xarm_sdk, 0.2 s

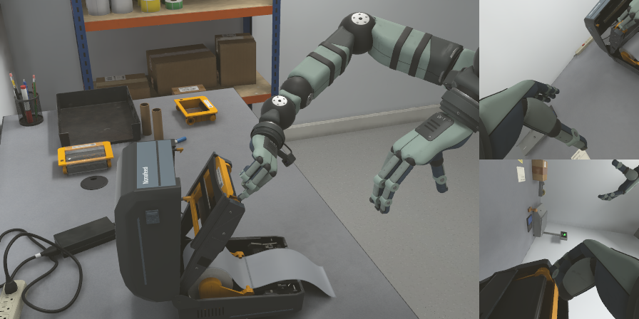R 625 -152 289, 76 24 -61, -5 95 31, 0, tips 18 37 67, 14 42 105, 5 37 63, -8 33 56. L 473 127 431, 0 0 -100, -100 0 0, 81, tips 13 10 103, 18 -89 104, 3 -89 105, -11 -90 102. Camera 878 685 844, -25 -84 -48, -96 29 -1
right.set_servo_cartesian([625.4, -151.7, 288.6, 153.0, 47.1, 162.6])
right.set_gripper_position(0)
right.move_thumb(17.7, 36.9, 67.4)
right.move_index(14.3, 41.7, 104.8)
right.move_middle(4.7, 36.5, 62.6)
right.move_ring(-8.1, 33.5, 55.7)
left.set_servo_cartesian([472.5, 127.2, 431.0, 179.8, 0.1, -90.0])
left.set_gripper_position(850)
left.move_thumb(12.6, 10.3, 103.3)
left.move_index(17.8, -89.0, 104.3)
left.move_middle(3.4, -89.5, 105.3)
left.move_ring(-10.6, -90.1, 102.1)

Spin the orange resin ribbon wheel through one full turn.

right.set_servo_cartesian([624.6, -152.3, 285.0, 152.9, 47.2, 162.5])
right.move_thumb(17.7, 37.0, 67.0)
right.move_index(14.3, 40.7, 104.8)
right.move_middle(4.8, 36.1, 63.3)
right.move_ring(-7.9, 33.2, 56.0)
left.set_servo_cartesian([472.0, 127.0, 431.2, 180.0, 0.1, -90.0])
